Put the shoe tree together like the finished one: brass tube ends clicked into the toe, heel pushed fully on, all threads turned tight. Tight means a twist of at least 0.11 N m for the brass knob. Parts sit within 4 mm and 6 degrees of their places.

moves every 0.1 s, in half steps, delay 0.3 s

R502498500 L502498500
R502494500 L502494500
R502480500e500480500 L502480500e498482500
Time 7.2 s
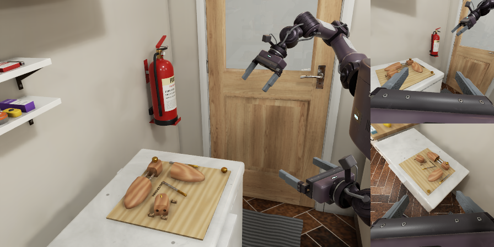C525 R559595539436573476450484585110e659564602 L570620432456507589590500545110e667650378

R504464499e500464500 L502464500e500462500
R504452499e500454500 L504452499e500454498
R504448501e500452498 L504448499e495458497
R502452500e500454498 L502452501e495460497
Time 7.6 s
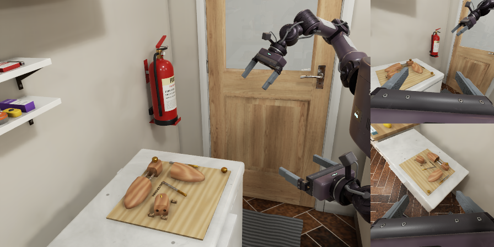C525 R558591539436573476450484585110e659559601 L570616432456507589589500545110e667646378

R502460500e500458498 L502460501e500460498
R502472500e499466502 L502474500e505462503
L502488500e505476503
hold
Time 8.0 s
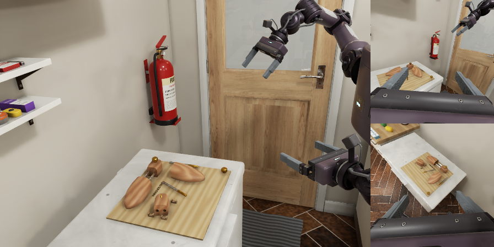C525 R559582539436573476450485585110e659552601 L570606432456507589590500545110e666638377

hold
hold
hold
B501500500
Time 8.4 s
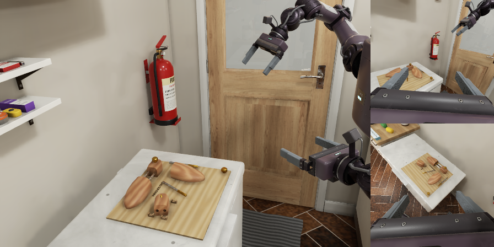C525 R559579539436573476450485585110e659548602 L570604432456507589590500545110e667633378

B507499502
B518497504
B530496507
B539495509
B545494510
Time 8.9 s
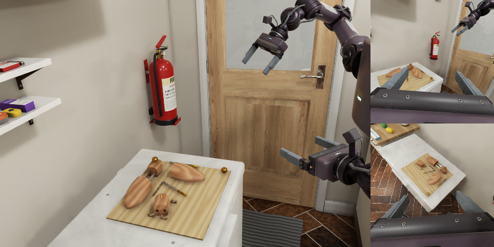C525 R558579539436573476450484585110e657548602 L570604432455507589589500545110e666633378

B548494510
B547494510
L508498498 B543494510
B536495509
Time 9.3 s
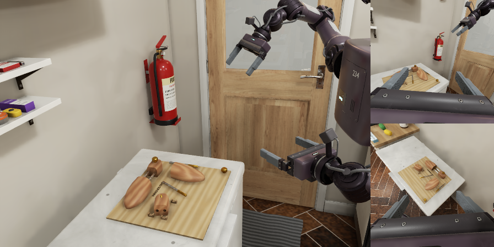C525 R540579539437573474448485584110e638547605 L554604433453507588588500547110e653633381

B527497506
B516498503
hold
hold
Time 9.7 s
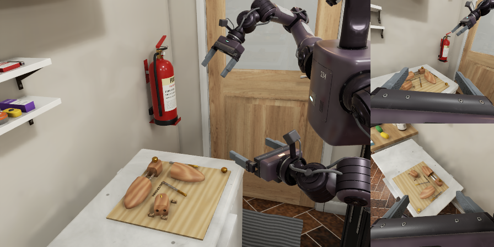C525 R516579539438573472445485582110e612548608 L534604433450507586587500550110e635633385

R508496500
hold
hold
hold
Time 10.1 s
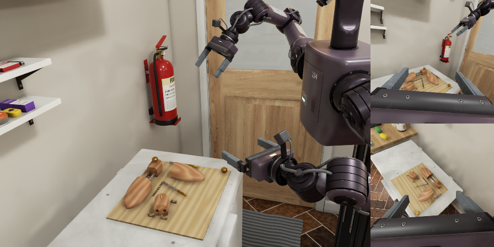C525 R515579539438573472445484582110e610548608 L533604433450507586587500550110e634633386

hold
hold
hold
hold
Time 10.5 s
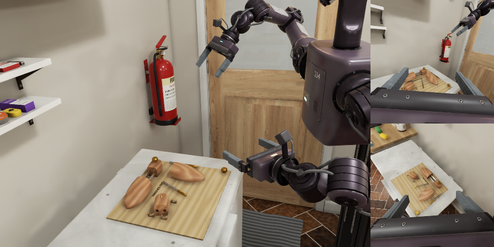C525 R514579539438573472445485582110e610547608 L532604433450507586587500550110e633633385

R492524518497504503460 L485516514498496499495
R478552537492508508460 L467534531495494497500
R471572547490510509460 L456544546495492497500
R469582549492514508500 L450552554495488497500
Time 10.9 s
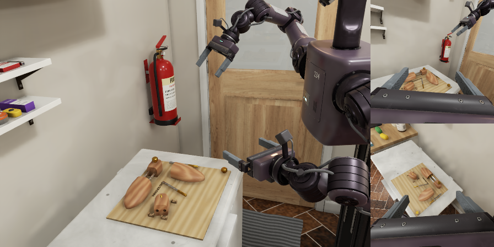C525 R514579540437573472446484582110e610551609 L532604434450507586586500551110e633633385

R468588543493518506460 L448556555493486496500
R468590535493520506460e494620485 L448558555493488496500
R468592527495522503460 L446560553493488496500
R469594523496526501500 L444562554492486494500e464528538
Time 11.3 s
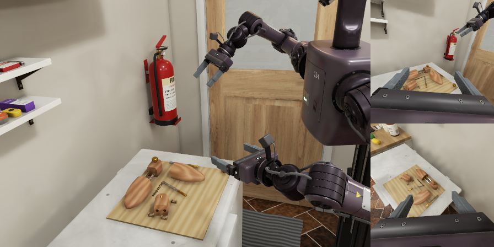C525 R508594549431567473453487587083e606575613 L523613443445511583583500555105e630636387

R466596519496528499500 L444562556492486494500
R465598515497528497500e487526491 L443562558495486495500
R465596509497530495500e473544484 L441562559494486493500
R465596501497532495500e463566470 L441562559492486494500
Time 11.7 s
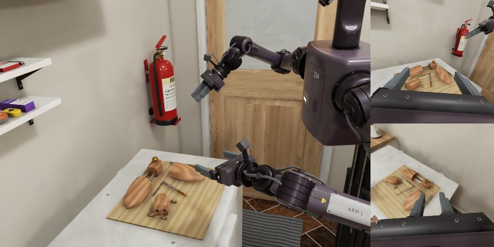C525 R500615555426565481468491594029e607595610 L510627455438518576578500563105e622641393

R465596492496532491500e456580456 L442562556492486494500
R467594484497532488500e451582445 L444562556494486493500e461512541
R469590477497532486500 L446558555495488495500e449502511
R472586472494532485500 L449556550495488495500e439496495
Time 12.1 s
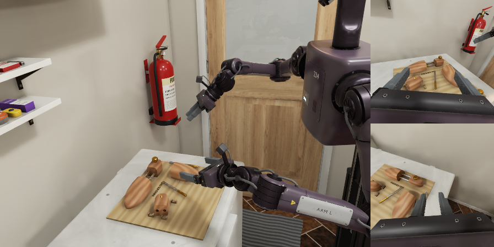C525 R491641557427568498493495600029e599610603 L495643471431526568570500571105e612647407

R473582466494532485500 L452554545497488495500e437494497
R476576463494530483500 L455550542497488495500e437494506
R483558465494526485500 L463538534497490495500e444492506
R489540472495518489500 L475526523497494497500e456492505
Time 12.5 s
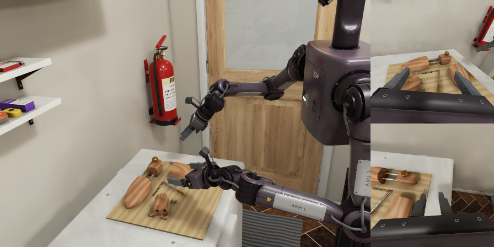C525 R484659553435575511514498599029e591622593 L484655482427531561564500577105e604647408

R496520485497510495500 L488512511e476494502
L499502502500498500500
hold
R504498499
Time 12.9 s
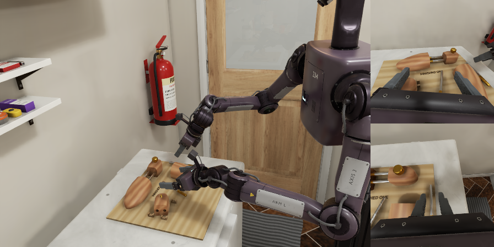C525 R479673546447583518532500595029e582630579 L475664490425536555559500581105e592646409

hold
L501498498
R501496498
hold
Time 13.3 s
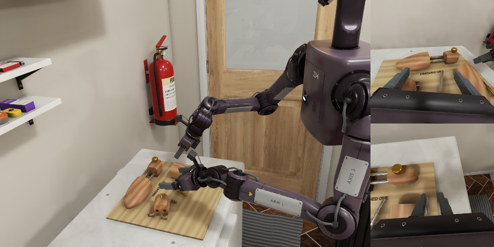C525 R479674545448583519534500594029e581631578 L475664490424536554558500581105e592645409

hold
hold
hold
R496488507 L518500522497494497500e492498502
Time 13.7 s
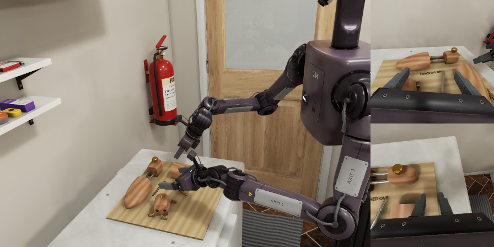C525 R479673545448583519534500594029e581631578 L475664490424536554558500581105e592645409

R490478517500500498500 L535502547497488495500e485498504
R489472521 L546502567494484491500e474496513
R489474521500500498500 L553504577493482489500e461494525
R487474522 L556500581495482489500e449490536
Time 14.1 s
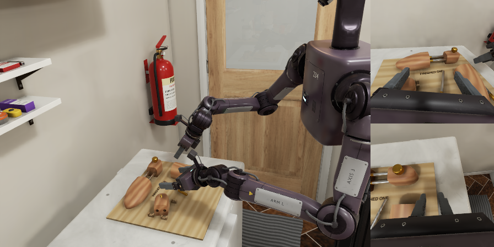C525 R479673546448583519534500594029e581631578 L477665492424537553557500582105e591645409

R488476519500500498500 L553502577495482489500e441486544
R493482512 L543500563496486493500e441480544
R496486507 L532498545497490495500e449480536
L520498522497494497500e471488522
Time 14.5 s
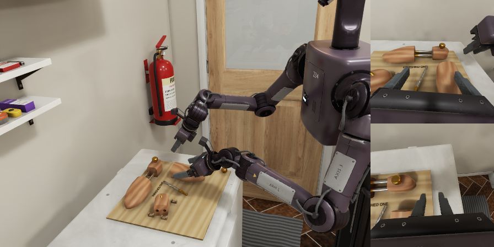C525 R475667551449584518534500594029e577631574 L489665511420546539544499590105e580643416

Le490496509
hold
hold
L502498500
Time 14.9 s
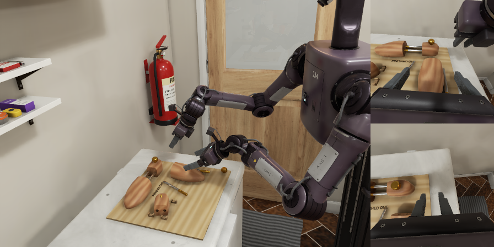C525 R474665553450585518534500594029e576631574 L494666520420550533538500593105e573640420

hold
hold
hold
L503496497
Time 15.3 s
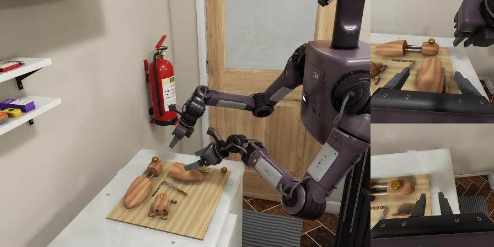C525 R474665553450585518534500594029e576631574 L494666519420550533538500592105e573640420

hold
hold
hold
L495518503e493496504
L487538505e485492508
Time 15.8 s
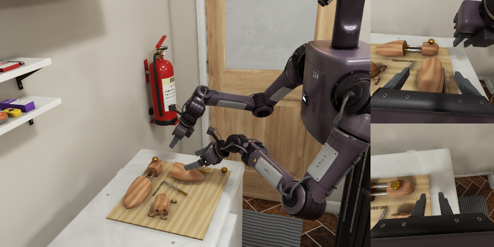C525 R474665553450585518534500594029e576631574 L494665519420550533538500592105e573640420

L483542506502500500500e491494513
L485540506
L488534503
L490528502
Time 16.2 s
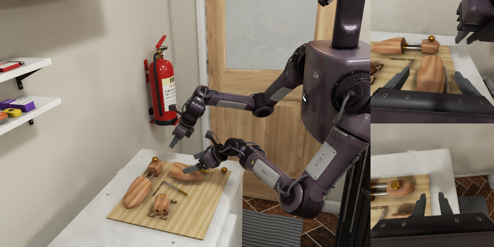C525 R474665553450585518534500594029e576631574 L492671520420550533538500592105e572639421

L492520502
L496514501
L498508500
R501496498
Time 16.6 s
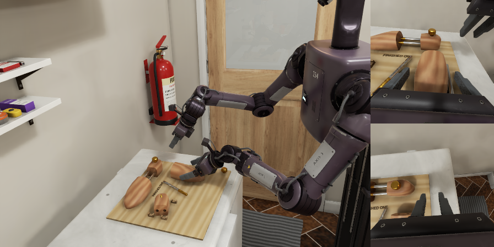C525 R474665553450585518534500594029e576631574 L489679522420550533538500592105e571639424

hold
hold
hold
hold
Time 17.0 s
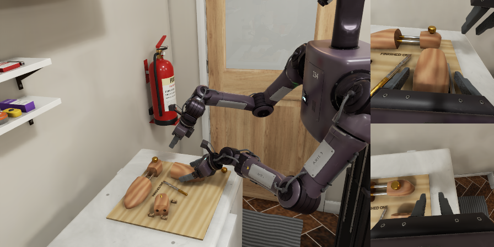C525 R474664553450585518534500594029e576631574 L488680522420550533538500592105e571639425

L503498495
L503496495
hold
L501498498
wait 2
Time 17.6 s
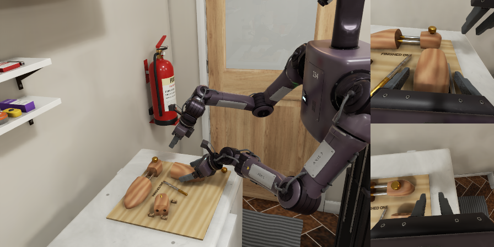C525 R474664553450585518534500594029e576631574 L488680522420550533538500592105e572639425

L501498498500500500460
L501498498500500500460
L501498498500500500460
hold
L502498500500500500460
L502498500500500500460
L501498498500500500490
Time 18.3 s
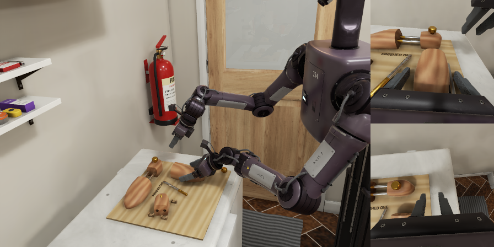C525 R474664553450585518534500594029e576631574 L488680522420550533538500592095e571639425

L501498498500500500490
R505498495 L507488494500502500490
R509498487 L513470486500506500500
R519502470500500498500 L525464469500514500500
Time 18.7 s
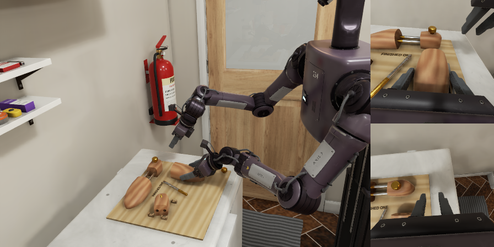C525 R474664553450585518534500594029e576631574 L488680522420550533538500592084e571639425

R533508450 L544478447500526502500
R545514441500500498500 L560494437500534502500
R551518441 L567500437502536500500
R549522450500500498500 L569506445500536500500
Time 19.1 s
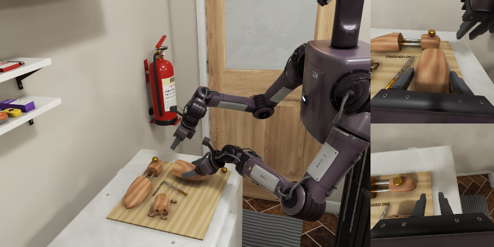C525 R477665549451585518534500594029e577632572 L492675517423551539546500589084e572639418

R549528457 L567514454500534500500e529474420
R540524469500500498500 L553520466500526500500
R527516483 L534522479500518500500
R514508490 L518516491
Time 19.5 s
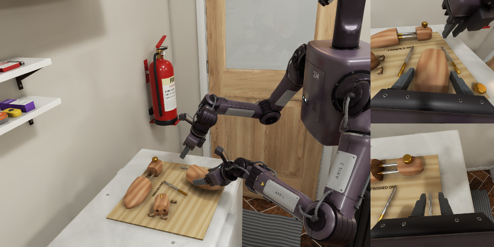C525 R489671536452586517534500594029e583638567 L508677503438550560570500571084e581634389

L507508496
hold
L502500500
hold
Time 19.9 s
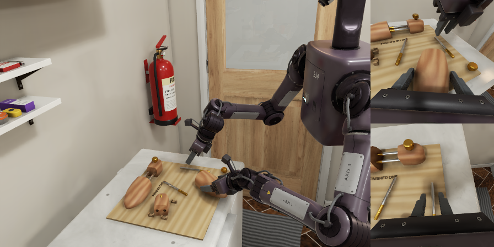C525 R492674533452586517534500594029e585638568 L513680500443551565576500566084e583632385

R500508500
R494524501498502500500
R491532504 L502500500500502500500
R491532504500500500500
R495528503
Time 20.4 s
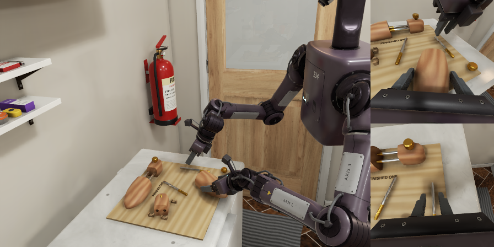C525 R492675533452586517534500594029e585638569 L513680500443550565575500566084e583632385

R496520501
R498512500
R500504500
hold
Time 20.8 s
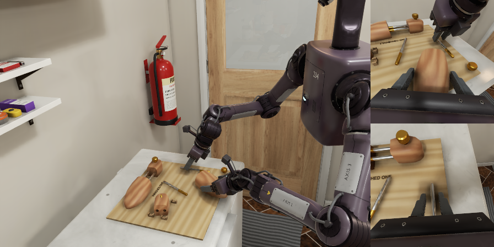C525 R490682534453586517535500594029e582632577 L513680500444550566576500565084e583632385

hold
R502498500500500500471
hold
hold
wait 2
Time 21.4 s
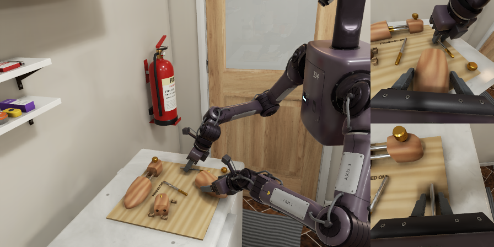C525 R489684534453586517534500594029e582632577 L513680500444550566576500565084e583632385

hold
hold
hold
R502494500
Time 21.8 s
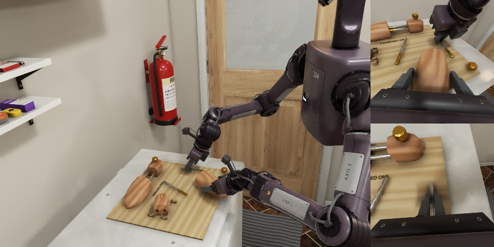C525 R489684534453586517534500594009e582632577 L513680500444550566576500565084e583632385

R502478500500504500500
R500462500500508500500
R496466501500520500500
R495480503500532500500
R495490503502536500500
R495496503502536501500
